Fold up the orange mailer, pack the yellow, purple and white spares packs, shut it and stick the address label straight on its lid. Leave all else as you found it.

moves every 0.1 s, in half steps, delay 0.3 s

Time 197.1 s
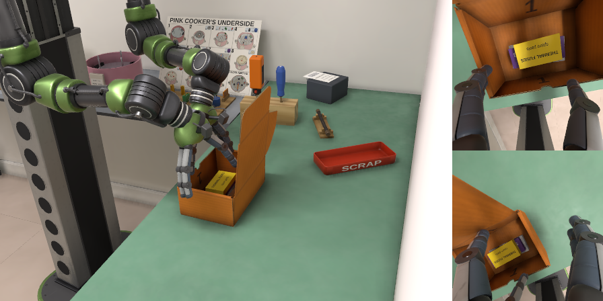C529 R479639476530593478427507432126t500426646i512574647m488574647e374590516 L480649517515598491435503424126t500576645i512433649m488426647e431589604

R440508494508462533500t500499499 L556464607507472502500
R461516567505464519500t500498499 L565474627508468504500
R494518625503464508500 L575480637508466504500
R522514649501464497500 L581484635508466504500
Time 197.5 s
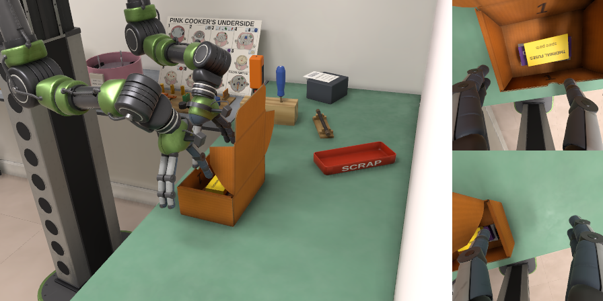C529 R467638463512598486450494414126t500427646i512574647m488574647e383588508 L484643524515599496441506420126t500573646i512428647m488428647e429590607

R541512655502464493500 L597484622506472504500
R545514648501464491500 L613486606505480502500
R537518619502470493500 L627484588
R524524583502480495500 L638484569
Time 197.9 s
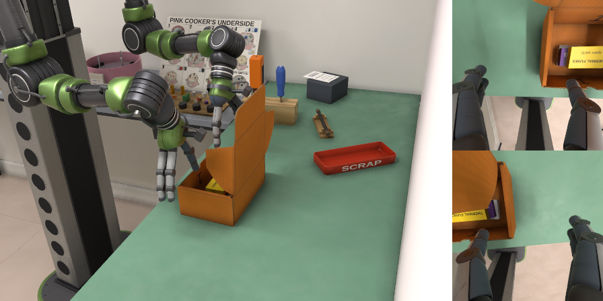C529 R467640483510599489469493405126t500425645i512574647m488574647e379589514 L496640546513599502457508410126t500575645i512427646m488427647e428590611

R510518545501490497500 L644484533502498499500
R503510520 L640486494
L610486456503496503500
L571488432505494507500
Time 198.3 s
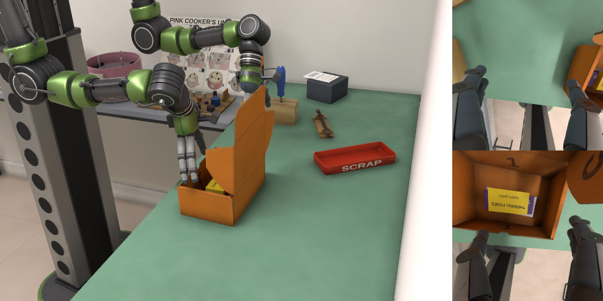C529 R473643502515598492485494401126t500425645i512574647m488574647e380589516 L518638560511599505463508408126t500575645i512427646m488427647e442588607

L520492427506492511500
L486494437504492511500
L474496458503494509500
hold
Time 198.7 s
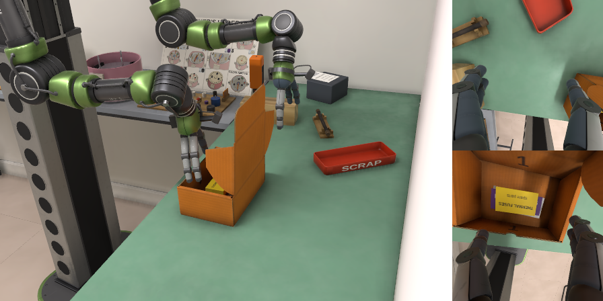C529 R474644503515598492486494401126t500425645i512574647m488574647e379589516 L536636554508599507465509407126t500575645i512426646m488426647e459581599

hold
hold
hold
L498500501
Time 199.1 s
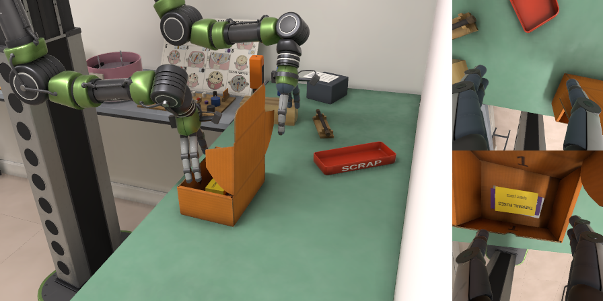C529 R473644503516598492486494401126t500425645i512574647m488574647e379590516 L533635547503600509467510406126t500575645i512426646m488427647e459581597

R498500501
hold
R498502501 L496498499
hold
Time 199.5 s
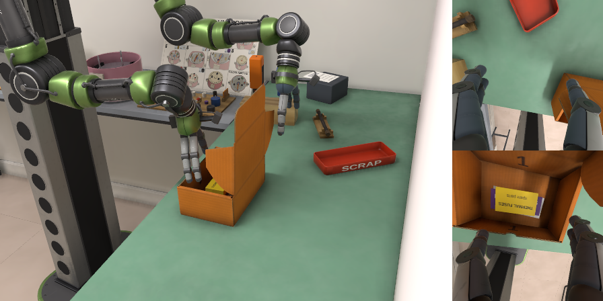C529 R473644503516598492486494401126t500425645i512574647m488574647e379589516 L533636547503600509467509406126t500575645i512426646m488426647e460581597

hold
hold
R496512499
R496526499 L494498502
R496536499 L478498510
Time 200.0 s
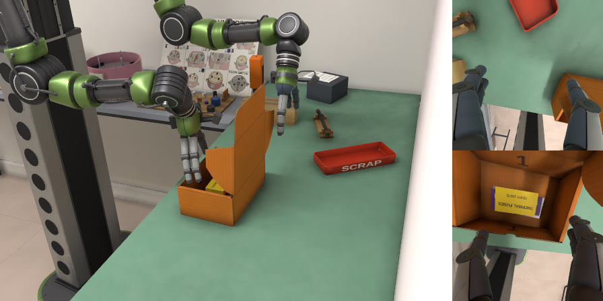C529 R473645503516598492486494401126t500425645i512574647m488574647e380589516 L533636547503600509467509406126t500575645i512426646m488426647e459581597

R496536501 L459498517499500498500
R496526501 L442500523498500494500
Rt500502501 L432500523494500489500
Rm500499500 L426502514493500486500
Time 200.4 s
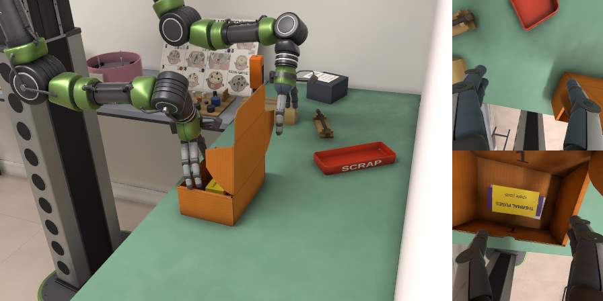C529 R473648503516598493486495401126t500423645i512574647m488574647e380589516 L530635548503600509467509406126t500575645i512426646m488426647e457582598

Rt500503501 L426502501491500482500
Rm500498500 L426502484491502480500
R496520501t500504502m500497501 L430502470491500480500t500503500
L434502458489494481500
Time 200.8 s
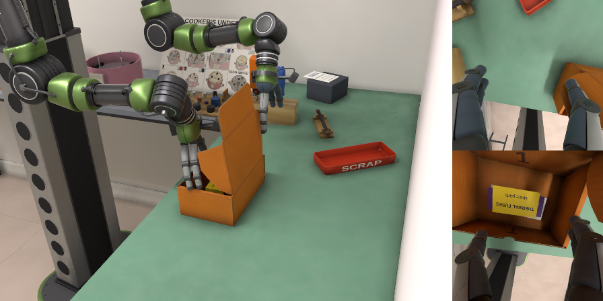C529 R473649503517598495486497401126t500423645i512574647m488576646e380589516 L519636550511599505468508405126t500573646i512426646m488426647e442588604

Rm500496501 L439504450487486481500t500504499
Rt500505502 L448506444484476480500
Rm500496502 L457510439480468480500t500504498
Rt500506503m500496502 L472512436475464479500
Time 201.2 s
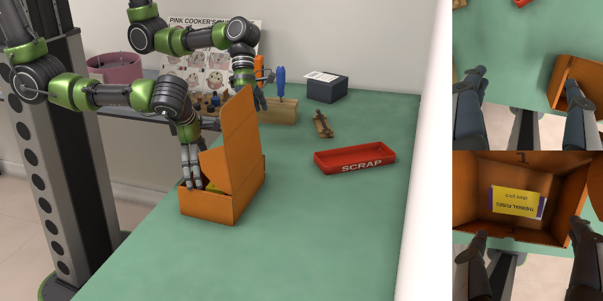C529 R474649503517598495486497401126t500423645i512574647m488576646e380589516 L508636544522597500473507404126t500574647i512426646m488426647e430590610

L486514433476464481500t500504497
Rt500506503m500495502 L507512436480472486500
L521508446486482490500
Rt500507503m500494503 L523502464492490495500
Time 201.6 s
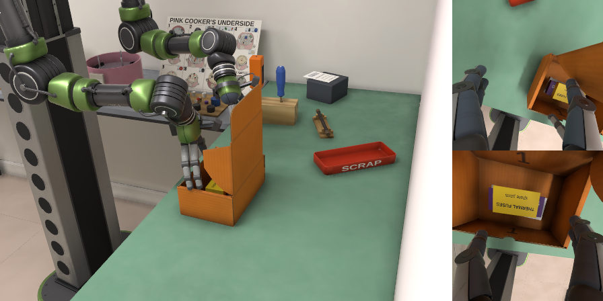C529 R474649503517598495486497401126t500423645i512574647m488576646e380589516 L502638534534594495493497400126t500575646i512426646m488426647e423591614

Lt500503499
L504500494
Rt500508503m500494503 Lt500502500
Rm500493503
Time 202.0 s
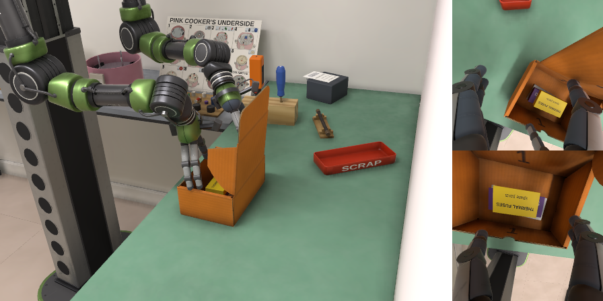C529 R474649503517598495486497401126t500423645i512574647m488575646e380589516 L505639527538592492501491400126t500576645i512426646m488426647e425590612

Lt500499500
Rt500508503 Lt500498500
Rm500492502 Lt500498501
Rt500509503 Lt500498501
Lt500498501
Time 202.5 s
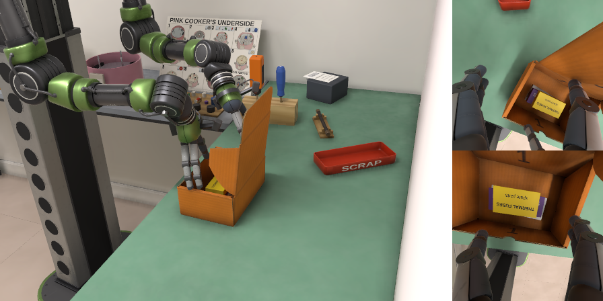C529 R474649503517598495486497401126t500424645i512574647m488575646e380589516 L505639526538592492501491400126t500578644i512426646m488426647e425590612

Lt500497501
Rt500510504
Lt500497502
Rm500492503
Rt500511504
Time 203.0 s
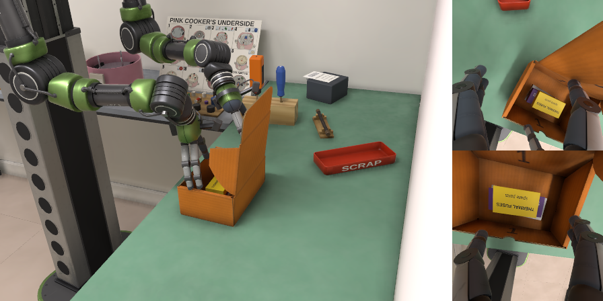C529 R474649503517598495486497401126t500423645i512574647m488574646e380589516 L505639526539592492500491400126t500576645i512426646m488426647e425591612

L499500504t500497501
L489498521503502501500
R494516502m500492504 L481496543506510504500
R494498502t500511505 L489488576519530517500
R494472502491500499500t500511505 L508484599531550527500
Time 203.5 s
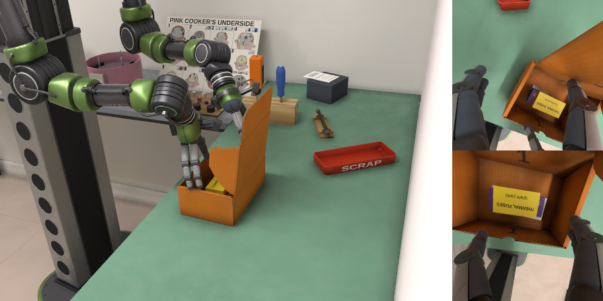C529 R474649503517598495486497401126t500424645i512574647m488575646e380589516 L505639527538592492500491400126t500575646i512426646m488426647e425591612

R491432503485500482500t500510504m500492503 L528490601533554533500
R491392505478498463500m500500499 L534506583527546535500t500501499
R498366505473498448500t500494498m500505498 L515526548521530529500t500502499
R509356501470498441500t500491496m500507497 L492538513514520522500
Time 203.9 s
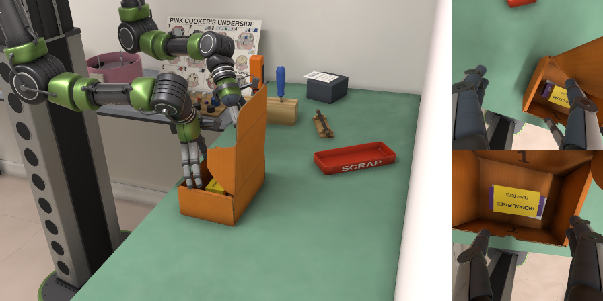C529 R473646503517598493486495401122t500432649i512574647m488569649e378590517 L504638539529596497483502402126t500573646i512426646m488426647e426591612

R524356496469498439500 L482534498
R539358490469498439500t500496498
R552364485470498441500
R562370484470498441500t500499500 L499502498
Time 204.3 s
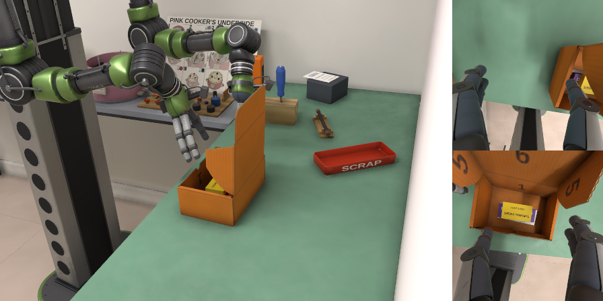C529 R475625503544587479484485403126t500428647i512574647m488572647e364591521 L506642547513599504464509407126t500575646i512426646m488426647e433590608

R572376480469498439500
R580384475469496437500
R591406469467496431500
R598432465465496427500
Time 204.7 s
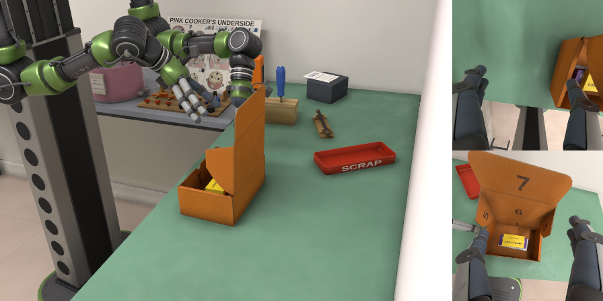C529 R484602500570562466478475406126t500425646i512574647m488574647e362591521 L506644546512599505463509407126t500575645i512426646m488426647e433590608

R590470465470498434500
R570496470475500449500
R541510479485500469500
hold
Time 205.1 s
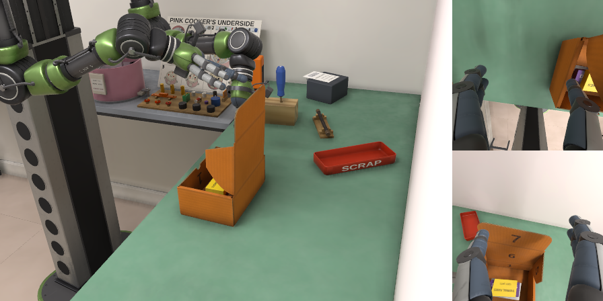C529 R501586495589524460468468411126t500425646i512574647m488574647e366591521 L505644546512599505463509407126t500575645i512426646m488426647e433590608

hold
R498500501499500498500
hold
hold
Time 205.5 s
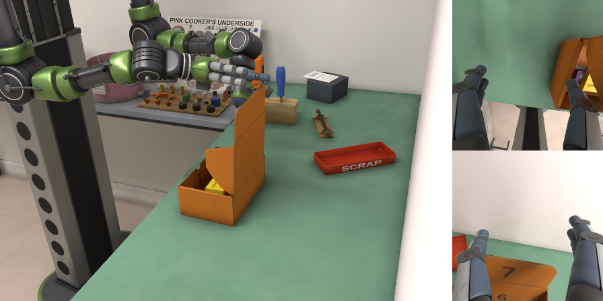C529 R508586491591504459463466414126t500425646i512574647m488574647e368591520 L506644546512599505463509407126t500575645i512426646m488426647e433590608

R498516501 L498512501
R498528501 L498524501
R491530503499500498500 L498532501
R484522508 L498530501
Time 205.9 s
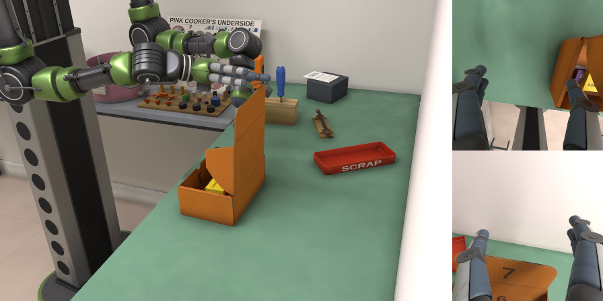C529 R508586492591504459462466414126t500425646i512574647m488574647e368591520 L505644546512599505463509407126t500575645i512426646m488426647e433590608

R476514511499500496500 L499522503
R476510511499500496500
R476510511498500494500
R477510508
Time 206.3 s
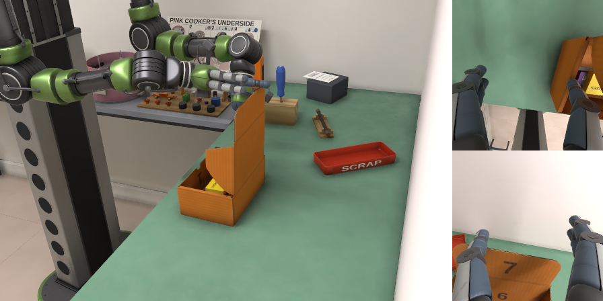C529 R507590492591503459462466414126t500425646i512574647m488574647e365591521 L506648546512599503463507407126t500576645i512426646m488426647e433589608

R476510509497500497500 L496514501508500499500t500497502
R476512509497500497500t500498499 L496514501
R476514511494500496500 Lt500496502
R476514511494500496500t500497498
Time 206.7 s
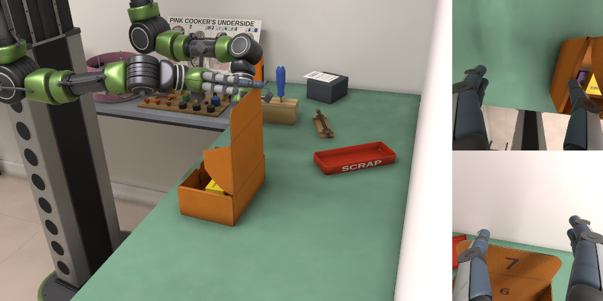C529 R503591494591499459461467414126t500426646i512574647m488574647e361590522 L506648546511599501463505407126t500577644i512426646m488426647e434589608

R476518511494500494500t500496498 Lt500495502
R478522510492498490500
R482528509489498487500t500495498
R486532507486500486500t500494498
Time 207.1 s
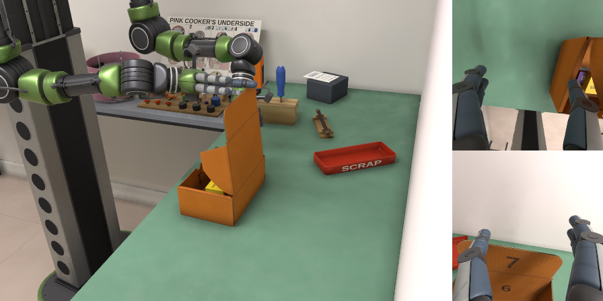C529 R499591496591495458459468414126t500428646i512574647m488574647e357590523 L506648546511599501463505407126t500577645i512426646m488426647e434590608

R491532503t500493497 Lt500495502
Rt500492497
Rt500491496
Rt500490496
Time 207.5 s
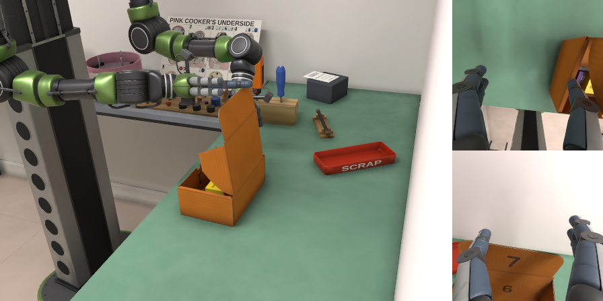C529 R496592498590485459457470415126t500429647i512574647m488574647e354590523 L505648546511599501463505407126t500576645i512426646m488426647e434589608

Rt500491496 Lt500495502
hold
Lt500495502
hold
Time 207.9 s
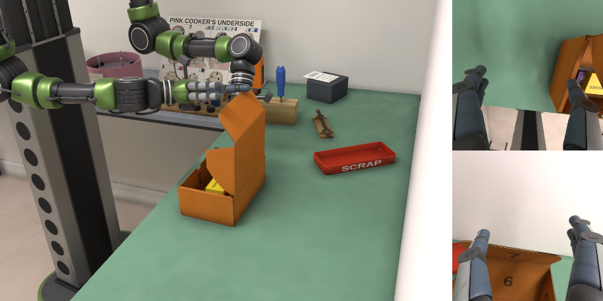C529 R495595497590484459456469416126t500424646i512574647m488574647e354590523 L505648546511599501463505407126t500576645i512426646m488426647e434590608

R499510503496500499500t500496497
R492524503494500496500
R487538505494500494500t500497498
R483546506493500492500
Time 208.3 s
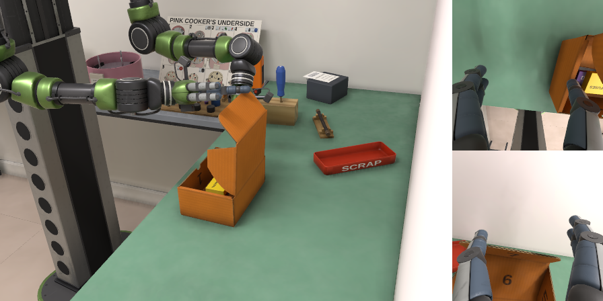C529 R495595497590484459456468416126t500423645i512574647m488574647e354590523 L505648546511599501463505407126t500576645i512426646m488426647e434590608

R483550506493500492500 Lt500494503
R483550506t500498499
R485550505t500499500
R488550507498502501500
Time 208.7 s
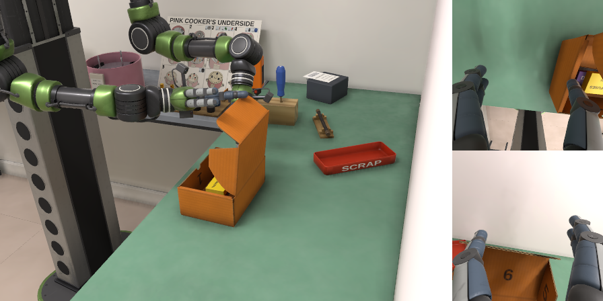C529 R493600498589480460455468416126t500422644i512574647m488574647e352590523 L505648546511599501463505407126t500576645i512426646m488426647e434590608

R489548506502502506500t500500501
R493542505505500515500t500501501
R497530503509500524500
R501516502512500534500t500502500 Lt500493502
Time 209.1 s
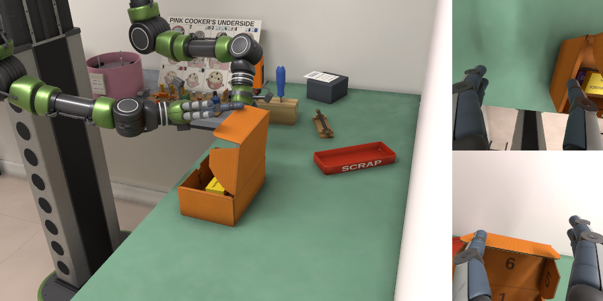C529 R490608499589478460455467417126t500422644i512574647m488574647e352590523 L506648546511599501463505407126t500576645i512426646m488426647e434590608

R502506499516500539500
R501502497517500541500
R504500494519500546500
R511500494520496561500 Lt500493503
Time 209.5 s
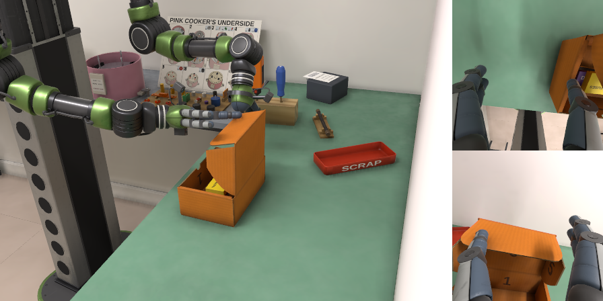C529 R490613500591493460460467415126t500425645i512574647m488574647e350589524 L505648546511599501463505407126t500576645i512426646m488426647e434590608

R518500491522492577500
R525502487521488588500
R528504483519486593500
R530504483519484595500
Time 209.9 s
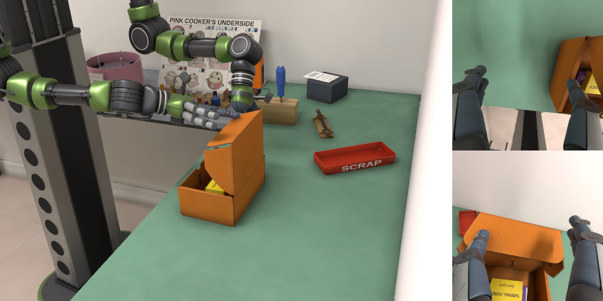C529 R491613501590523464472467410126t500426645i512574647m488574647e354590523 L505648546511599501463505407126t500575645i512426646m488426647e434590608

R529506487521484594500
R528508488528488594500t500501501 Lt500493503
R522512490530494589500
R510516492536502570500t500502502
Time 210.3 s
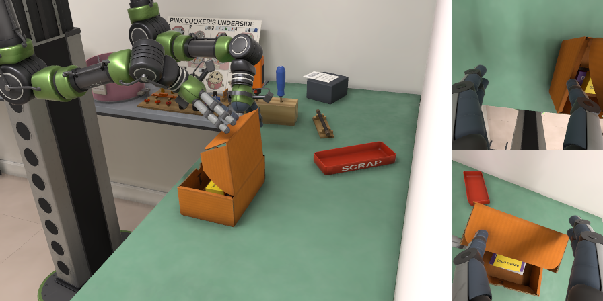C529 R495615499568570477498471404126t500423644i512574647m488574646e380589516 L505648546511599501463505407126t500575645i512426646m488426647e434590608

R498518494536508547500t500503502
R494514496526510525500
Rt500504501
Lt500492504
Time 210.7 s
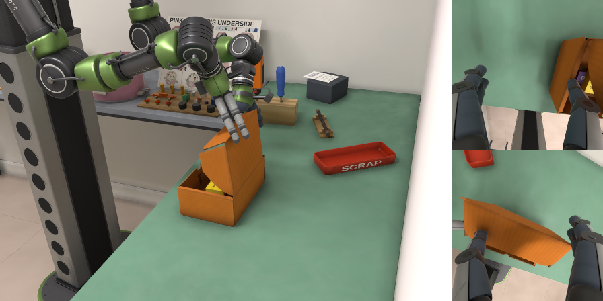C529 R498618498529596495509492401126t500423645i512574647m488574646e404581508 L506648546510599501463505407126t500576645i512426646m488426647e434590608

Rt500504502
Rt500504502
Rt500505502
R491506503495502493500 Lt500492503
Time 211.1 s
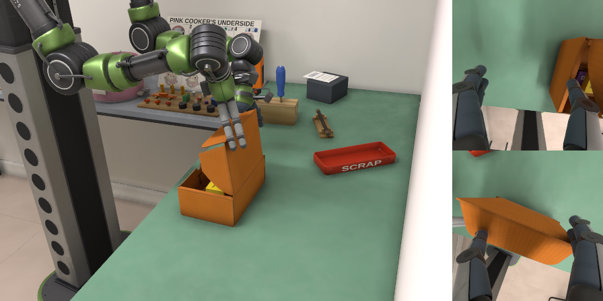C529 R497619497522598503506502400126t500423645i512574647m488574646e406580506 L506648546511599501463505407126t500576646i512426646m488426647e433590608

R476510511491504482500
R459516517488506472500
R450520520485504465500
R448524521482504462500t500505502m500499501
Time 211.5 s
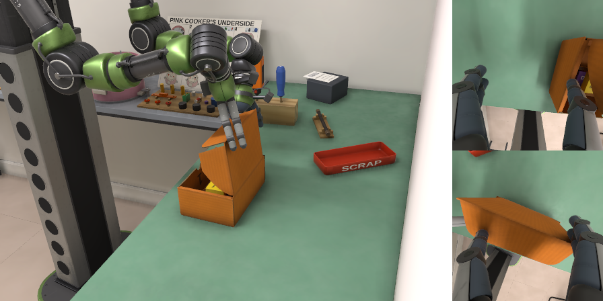C529 R496619498523597502506501400126t500424645i512574647m488574646e403582507 L506648546510599501463505407126t500576646i512426646m488426647e434590608

R449530523480504463500
R452532521479504465500m500498501 Lt500492502
R458534519480504469500
R469526513486504478500t500504501m500497501
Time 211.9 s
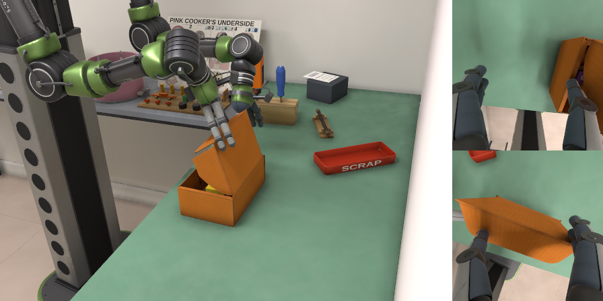C529 R489622501541591494503492400126t500425646i512574647m488575646e384589514 L506648546511599501463505407126t500575646i512426646m488426647e434590608

R481516507491504486500m500497501
hold
Lt500493503
hold
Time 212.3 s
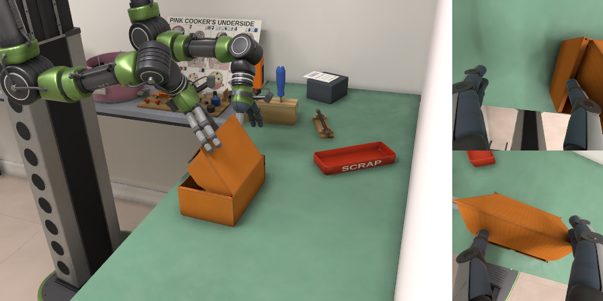C529 R482627504554583484500482402126t500425646i512574647m488574647e370591519 L505648546511599501463505407126t500575645i512426646m488426647e434590608

Rt500503502
R496504501497502499500
R489514506494504494500
R479526512490506489500
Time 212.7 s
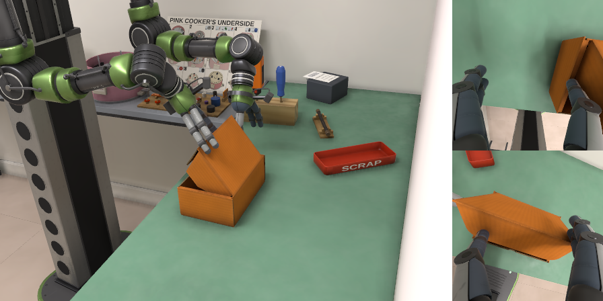C529 R482627504555582483499481402126t500425645i512574647m488574647e369591519 L506648546511599501463505407126t500575645i512426646m488426647e434590608

R473536514485510488500
R471542515484514491500t500502501 Lt500493504
R473546514485514495500
R475548513488514496500
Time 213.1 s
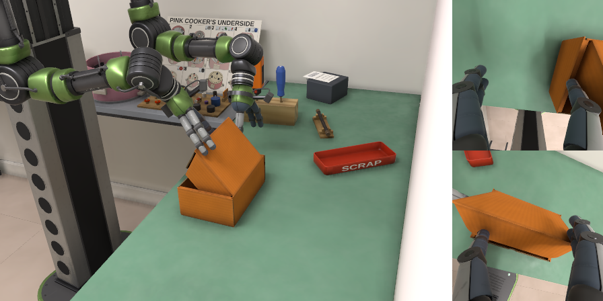C529 R479630505558578478496476403126t500426646i512574647m488574647e363591521 L506648546511599501463505407126t500575645i512426646m488426647e434590608

R476548511490512497500t500502500 Lt500493503
R478542510493508498500
R486528507t500501500
R492514503497504499500 Lt500493502
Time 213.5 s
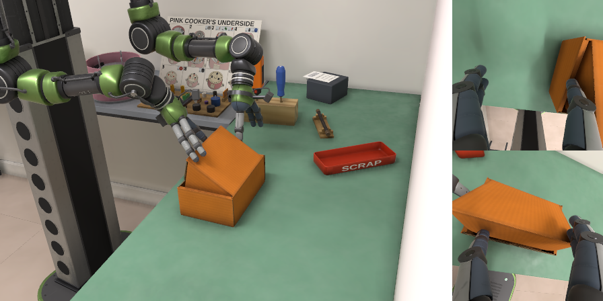C529 R475638507558575469489469406126t500426646i512574647m488574647e356590522 L506648546511599501463505407126t500575646i512426646m488426647e434590608

hold
Rt500499500
hold
hold
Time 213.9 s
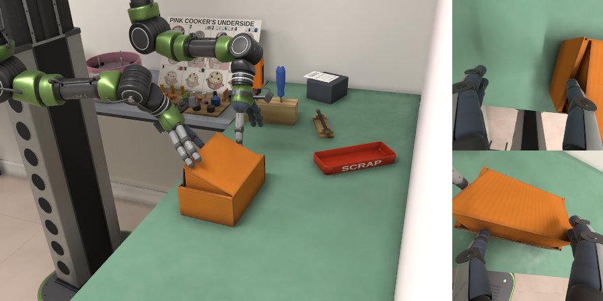C529 R473641508558574466487467407126t500426646i512574647m488574647e353590522 L506648546511599501463505407126t500575646i512426646m488426647e434590608

R495506504502498506500 L500502511
R486514507503492514500 L502482523
R481522511506490517500 L506462545508500497500
R479528512507490512500 L507446568502500495500
R478534510506492506500m500498501 L498458558492502490500t500503499
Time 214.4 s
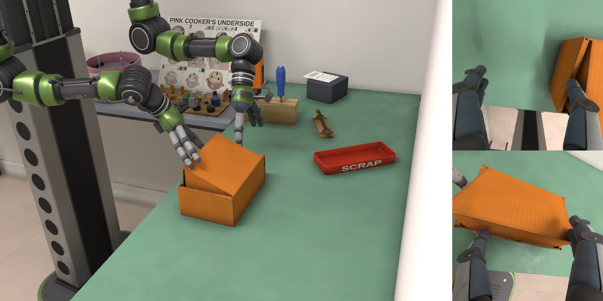C529 R472642508556576467489467406126t500425646i512574647m488574647e354590522 L506647547510599502463506407126t500573646i512426646m488426647e433590608

R479538507505494502500 L480486528482502485500t500506498
R483538506509498501500 L477504502480502486500
R490536502513500500500 L485508493486502490500
R493528498513502500500m500497501 L494504494
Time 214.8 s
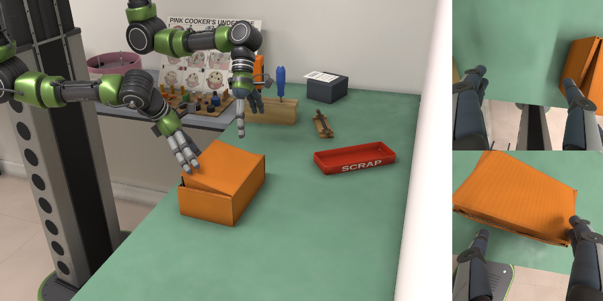C529 R469648510554580472496470405126t500425646i512574647m488575646e354590523 L506641556515599499462505407126t500572647i512426646m488426647e428590612

hold
R496494501504500499500
R491474503
R487458505
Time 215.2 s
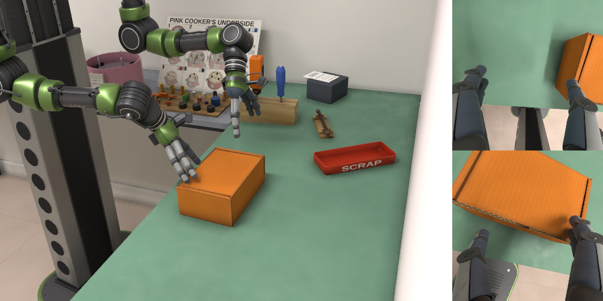C529 R468653510553581477496475403126t500425646i512574647m488573647e354590523 L504642554519598493462500408126t500574646i512426646m488426647e424591615

R485450505m500501500
R488458507
hold
hold
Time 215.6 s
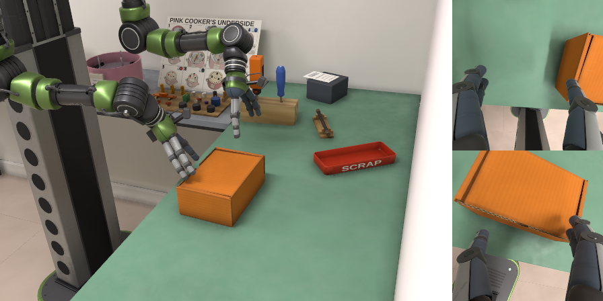C529 R466647511554581478496476403126t500425646i512574647m488573647e351590523 L504642554519598492462500408126t500575646i512426646m488426647e424591615

hold
R500498500
hold
hold
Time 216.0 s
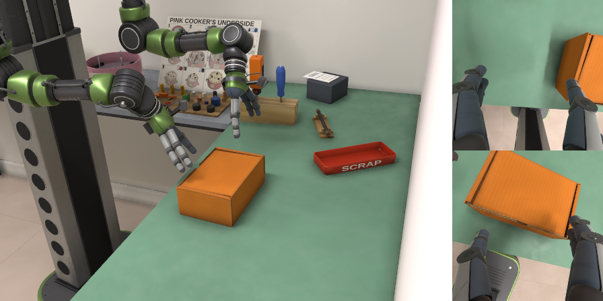C529 R466644511554581478496476403126t500425646i512574647m488574647e350589524 L504642554519598493462500408126t500575646i512426646m488426647e424591615

R499496498503502501500 L499496504i500501500m500501500
R503484484513508508500 L510484516501498497500t500491499i500510500m500509500
R510472462525516516500 L524470532502496495500t500489499i500512500m500512500
R521470422536524523500 L544454552507496489500t500490500i500511500m500511500
R531476387542528527500 L563444569510494486500t500489500i500511500m500511500
R536488359544530529500 L576438581512494481500t500488500i500511500m500511500
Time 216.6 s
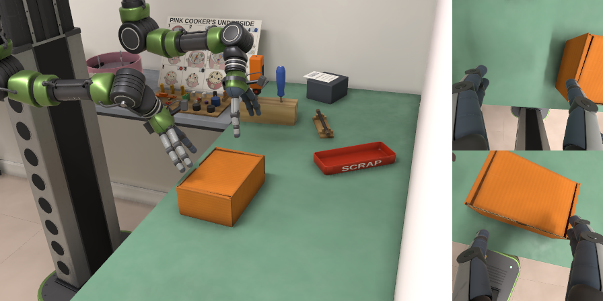C529 R466643510551583480494480402126t500425646i512574647m488574647e354590524 L505641556520598493462501407119t500569646i512433647m488432647e424591615

R538496346545530531500 L581438588513494478500t500489500i500511500m500511500
R537504344545530531500 L581440590517496477500t500489500i500511500m500511500
R535506349542530529500 L580440592518498474500t500489500i500511500m500511500
R528506373537526525500 L578442593520500474500t500489500i500512500m500511500
